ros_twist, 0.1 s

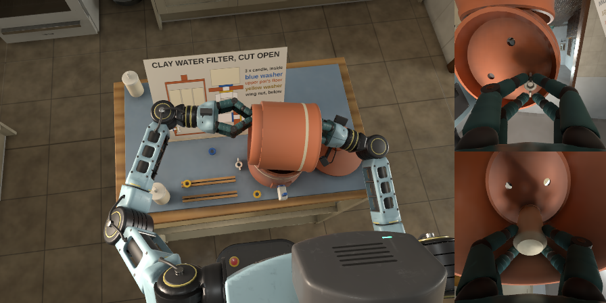R 461 -76 1097, 36 91 21, -59 5 80, 34, tips 19 -25 131, 19 25 130, -19 24 130, -19 -24 131. L 485 59 1104, -15 -99 -1, 99 -15 8, 4, tips 19 10 130, 19 -10 130, -19 -9 131, -19 11 131. Base. Camera 116 150 1941, 32 -3 -95, -11 -99 0

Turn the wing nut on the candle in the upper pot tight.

right_twist: {linear: {x: 0.000, y: 0.000, z: 0.000}, angular: {x: 0.00, y: 0.00, z: 0.00}}
right_gripper: {position: 0.019}
right_thumb: {thumb_x: 0.000, thumb_y: 0.000, thumb_z: 0.000}
right_index: {index_x: 0.000, index_y: 0.000, index_z: 0.000}
right_middle: {middle_x: 0.000, middle_y: 0.000, middle_z: 0.000}
right_ring: {ring_x: 0.000, ring_y: 0.000, ring_z: 0.000}
left_twist: {linear: {x: 0.041, y: 0.016, z: 0.002}, angular: {x: -0.27, y: 1.20, z: 0.35}}
left_gripper: {position: 0.004}
left_thumb: {thumb_x: 0.000, thumb_y: 0.000, thumb_z: 0.000}
left_index: {index_x: 0.000, index_y: -0.013, index_z: 0.001}
left_middle: {middle_x: 0.000, middle_y: -0.022, middle_z: 0.002}
left_ring: {ring_x: 0.000, ring_y: 0.011, ring_z: 0.001}
cmd_vel: {linear: {x: 0.000, y: 0.000}, angular: {z: 0.00}}
